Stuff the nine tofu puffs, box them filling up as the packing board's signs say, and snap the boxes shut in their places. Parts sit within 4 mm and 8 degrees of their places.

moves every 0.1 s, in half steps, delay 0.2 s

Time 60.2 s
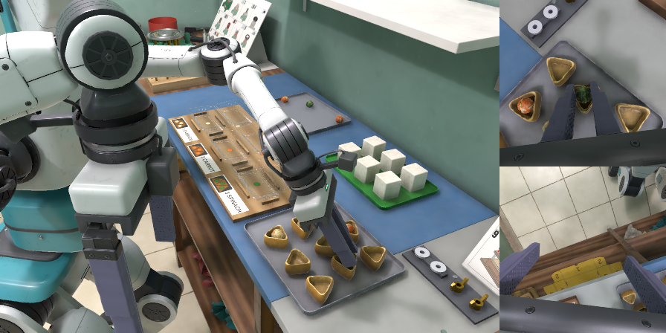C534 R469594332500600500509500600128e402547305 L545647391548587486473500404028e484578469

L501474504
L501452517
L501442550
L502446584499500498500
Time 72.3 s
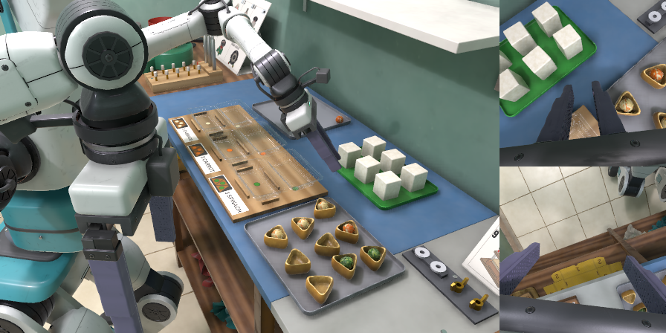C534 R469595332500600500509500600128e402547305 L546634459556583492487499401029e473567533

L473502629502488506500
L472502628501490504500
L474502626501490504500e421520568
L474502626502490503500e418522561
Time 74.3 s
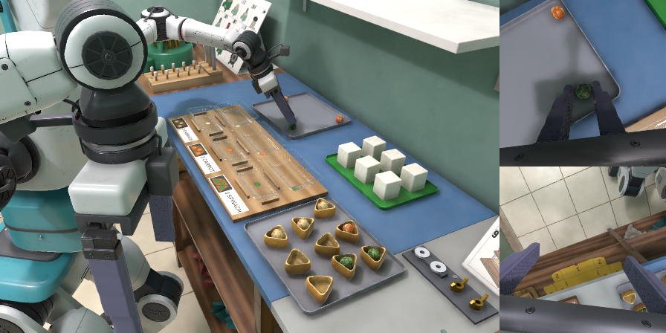C534 R469595332500600500509500600128e402547305 L531650536550587504507500400029e431584567

hold
hold
hold
L500498500500500500497
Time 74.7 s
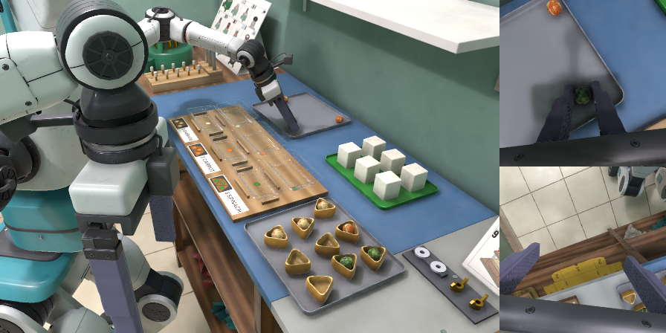C534 R469594332500600500509500600128e402547305 L532654536550587504507500400029e432584567

hold
L500500500
hold
hold
hold
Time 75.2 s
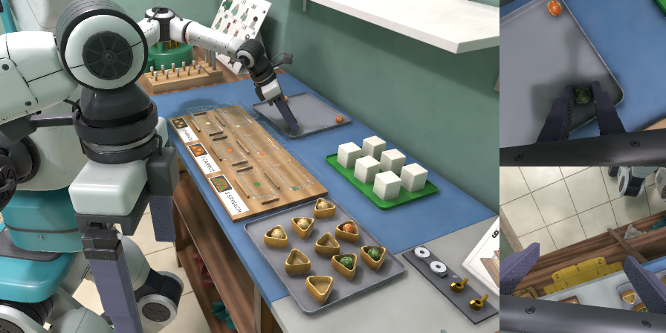C534 R469595332500600500509500600128e402547305 L532654536550587504507500400026e432584567

hold
hold
hold
L500500500500500500497
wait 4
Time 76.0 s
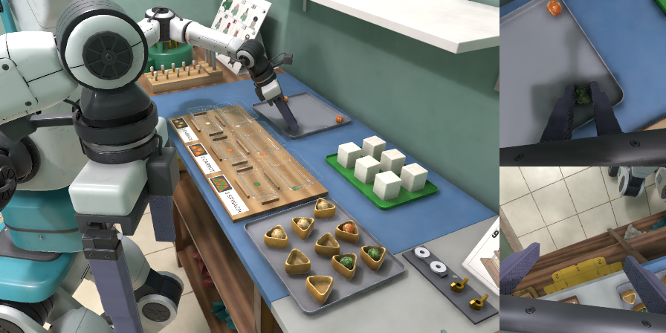C534 R469595332500600500509500600128e402547305 L532654536550587504507500400023e432584567

hold
L499476496
L499448486
L499424463500506500500
L497416437500510500500
L495436408500512500500
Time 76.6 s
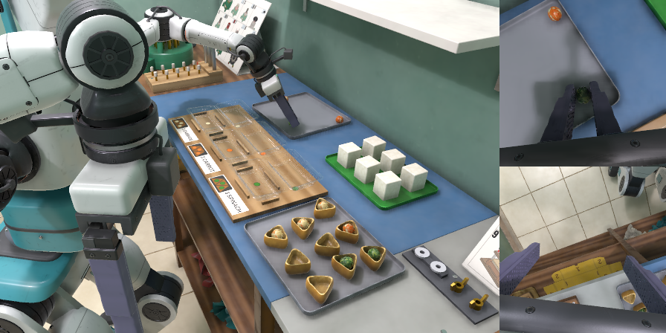C534 R469594332500600500509500600128e402547305 L532644532550587503506500400023e432582566

L495464385500514500500e553470477
L494486374500516500500e560462469
L494496371500518500500e565466463
L492500372500518500500e567476459
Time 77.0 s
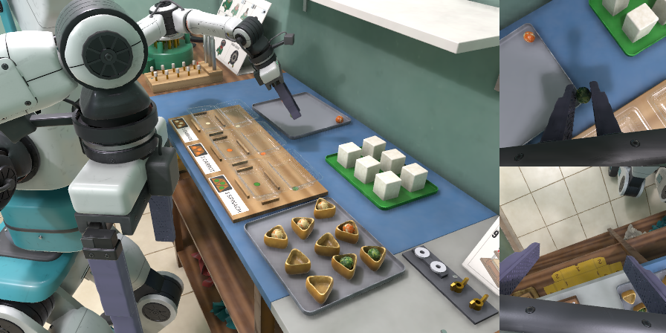C534 R469595332500600500509500600128e402546305 L531634508550587498495500400023e443576562

L492502372498516501500e573472447
L494502371498518501500
L494500371500518500500
L491500370499518498500
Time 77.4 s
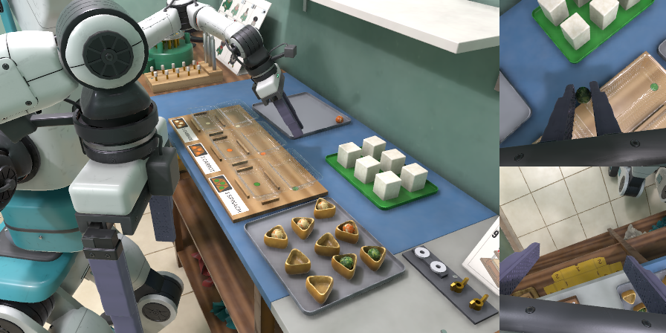C534 R469594332500600500509500600128e402546305 L530634484549587493484500401023e459570550

L491500370497518500500e562480420
L494500371498518501500e557480416
L494498371500520500500e552486410
L492500372499520498500e545492407
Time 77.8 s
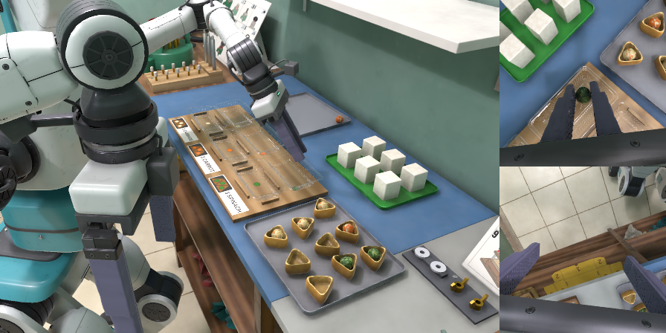C534 R469594332500600500509500600128e402546305 L528634455548587486471500404023e473565532

L492500372499518498500e540496404
L492498372497516500500e533500402
L492500372497516500500e525504398
L492502372499518498500e518508395
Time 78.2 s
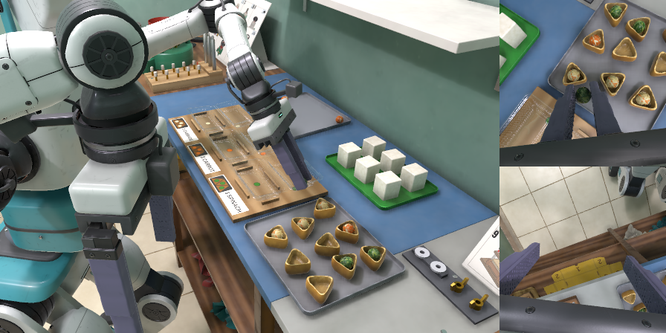C534 R469594332500600500509500600128e402546305 L526634423545587479457500410023e482564510

L494506374500516500500e512514395
L494516378500514500500e505520398
L495528388499514498500
L495528415499510498500
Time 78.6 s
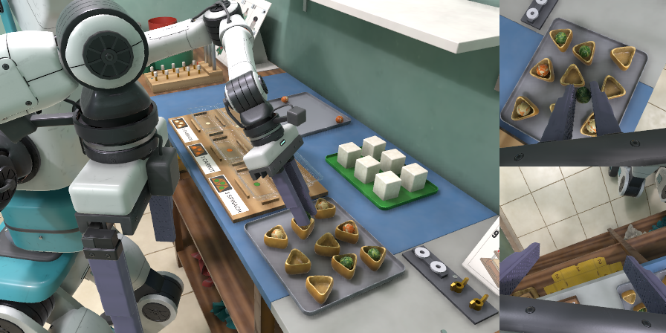C534 R469594332500600500509500600128e402546305 L525635398542587474447500415023e485567486

L497522444499506498500
L501512472
L502504493499502498500
hold
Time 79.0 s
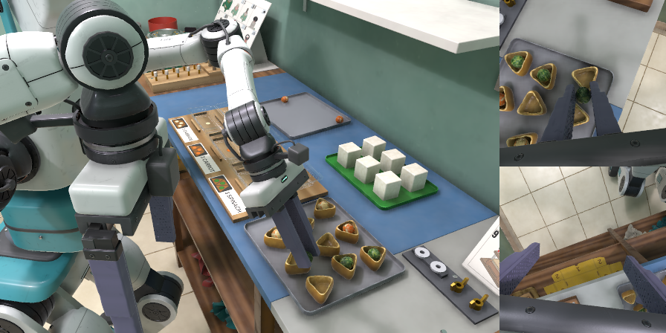C534 R469595332500600500509500600128e402546305 L524641381540587472442500419023e484572474

hold
hold
hold
L517508487
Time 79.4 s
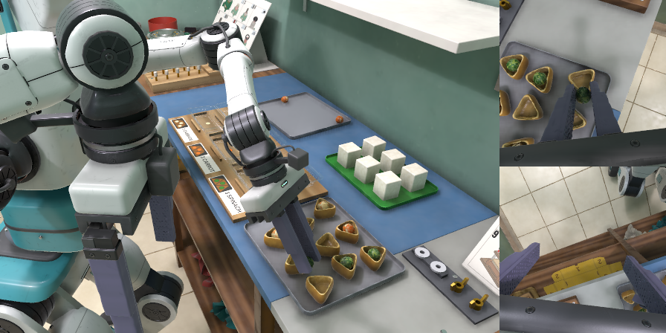C534 R469595332500600500509500600128e402547305 L524641381541587471441500419023e484572474

L535516476
L530526477
L519528485
L510518493
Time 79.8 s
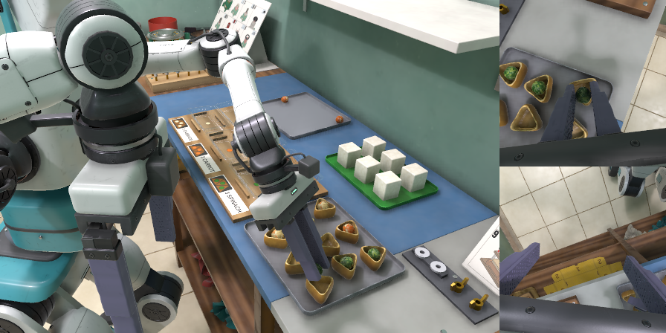C534 R469595332500600500509500600128e402547305 L529645377540587471442500419023e483576469

L503506498
hold
hold
L501500502500500500505
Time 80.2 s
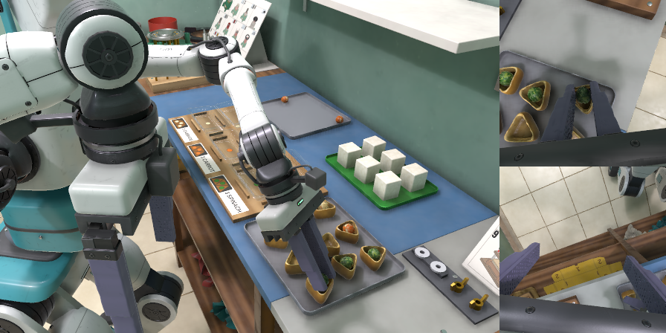C534 R469594332500600500509500600128e402547305 L530647377541587471441500419023e483577468

hold
hold
hold
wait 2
L500496500
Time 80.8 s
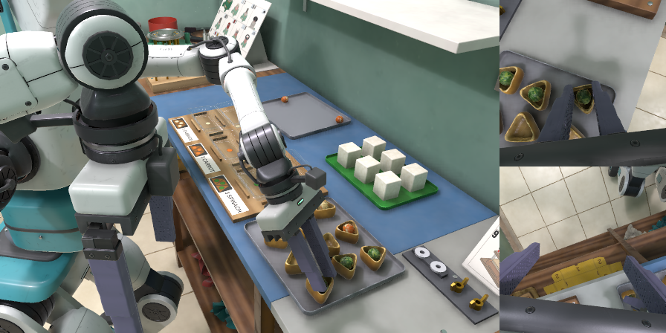C534 R469595332500600500509500600128e402547305 L530647377540587471441500419028e483577468

L498476504
L499452516
L501440547
L499446581
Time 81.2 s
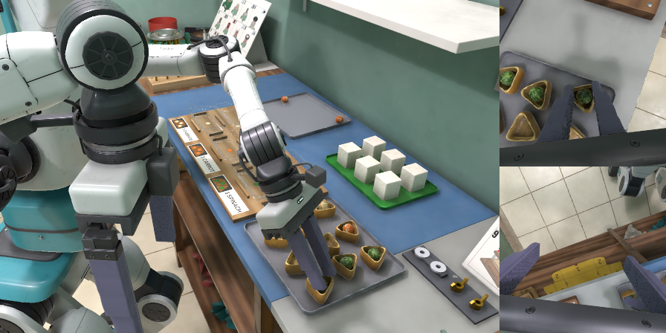C534 R469595332500600500509500600128e402547305 L530641378541587471441500419028e483574470

L499468607498500501500
L499490620
L499500627e496488622
L499502630e484490621
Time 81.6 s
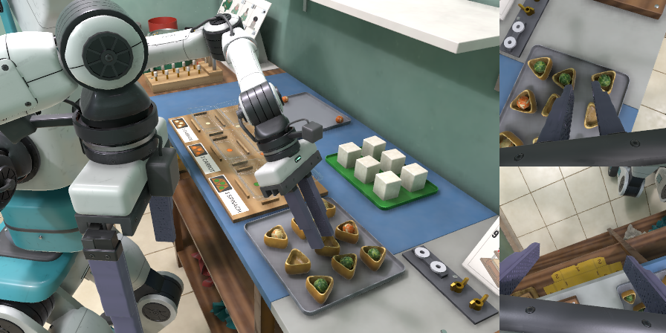C534 R469595332500600500509500600128e402547305 L530634400541586470441500419028e486568493

L498502628e476498620
L498502628e466502617
L499502630
L499504630
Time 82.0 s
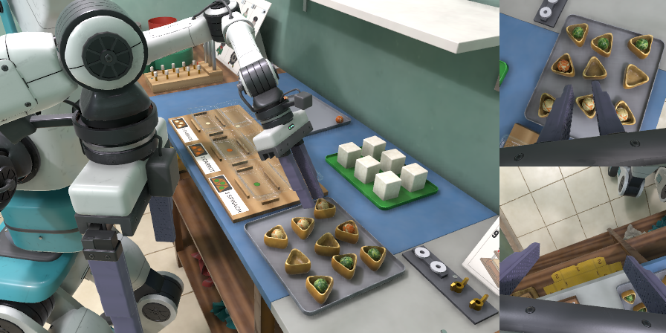C534 R469594332500600500509500600128e402547305 L530634424541586470441499419028e480567519

L498504628
L498502628
L499502627e427516586
L499502627e423516577
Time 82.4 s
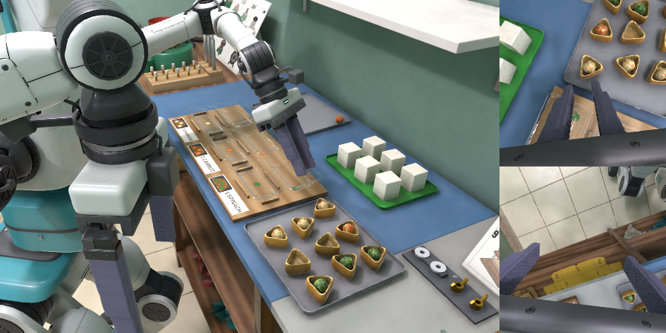C534 R469595332500600500509500600128e402547305 L529634452541586470441500419028e467572543

L499500627
L499500627
L499502627
L499502627
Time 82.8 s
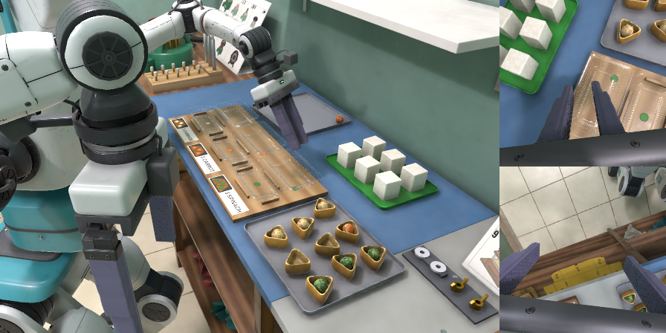C534 R469595332500600500509500600128e402547305 L529634480541586470441499419028e449577558

L498500625
L498500625
L499500627
L499502627
